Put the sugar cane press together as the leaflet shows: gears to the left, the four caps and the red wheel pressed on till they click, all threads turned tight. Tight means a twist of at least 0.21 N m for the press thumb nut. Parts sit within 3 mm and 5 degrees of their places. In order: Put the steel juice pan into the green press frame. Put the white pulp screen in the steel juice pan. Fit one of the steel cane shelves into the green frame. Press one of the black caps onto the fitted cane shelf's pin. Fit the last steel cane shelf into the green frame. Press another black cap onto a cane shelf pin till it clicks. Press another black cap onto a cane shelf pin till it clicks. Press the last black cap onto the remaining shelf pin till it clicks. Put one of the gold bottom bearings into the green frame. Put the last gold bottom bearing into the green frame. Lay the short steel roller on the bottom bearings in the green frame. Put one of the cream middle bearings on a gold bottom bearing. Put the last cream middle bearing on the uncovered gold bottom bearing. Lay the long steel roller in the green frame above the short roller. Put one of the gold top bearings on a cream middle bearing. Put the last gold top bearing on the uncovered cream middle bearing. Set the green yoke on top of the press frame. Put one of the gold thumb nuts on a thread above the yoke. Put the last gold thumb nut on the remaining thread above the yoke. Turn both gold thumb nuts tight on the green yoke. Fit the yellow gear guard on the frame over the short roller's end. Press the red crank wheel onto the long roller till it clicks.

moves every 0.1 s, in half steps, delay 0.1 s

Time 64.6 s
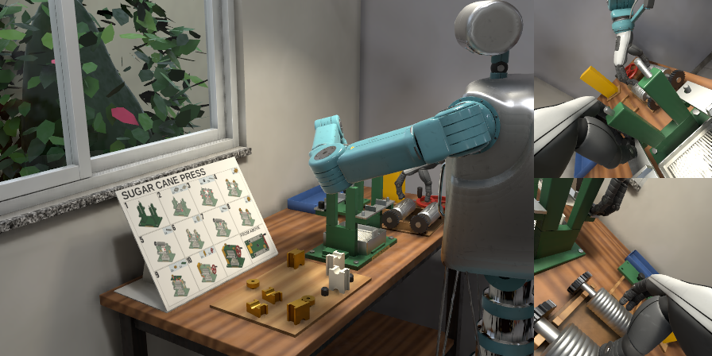C515 R610641698501600499416501554066t515506624i521587625m504588625e693567715 L556627675496600503440500420012t515467625i522440625m504439626e535588585

Lt500502500i500497500m500498500
Lt500506500i500494500m500495500
Li500496500
Lm501497499
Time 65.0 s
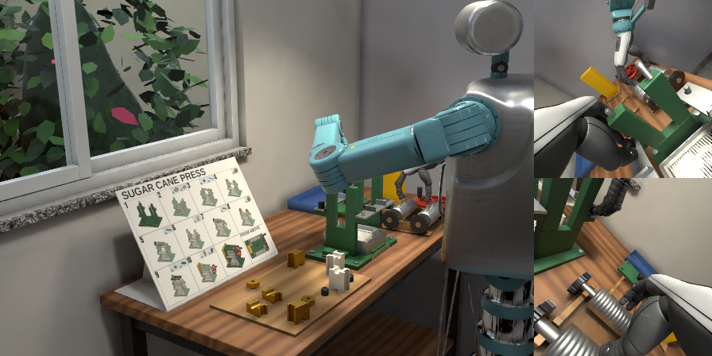C515 R610641698501600499416501554066t515506624i521587625m504588625e693567715 L556626675496600503440500420020t515470625i522435625m503435626e535588585

hold
hold
hold
L500488498
L500462498
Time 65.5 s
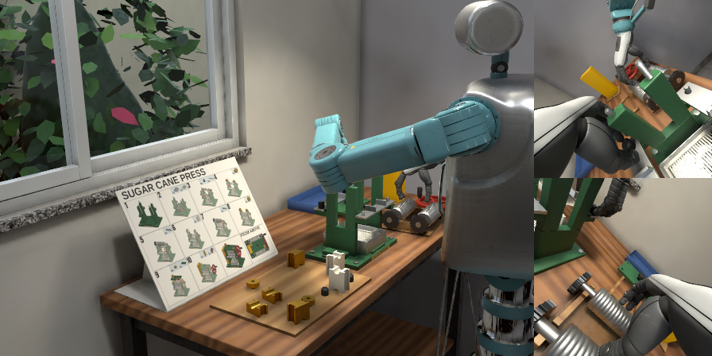C515 R610641698501600499416501554066t515506624i521587625m504588625e693567715 L556626675496600503440500420024t515473625i522434625m504433625e535588585

L498436500t500502500i500497500m500498500
L500420500500502500500
L501416494500508500500
L498424478500520500500
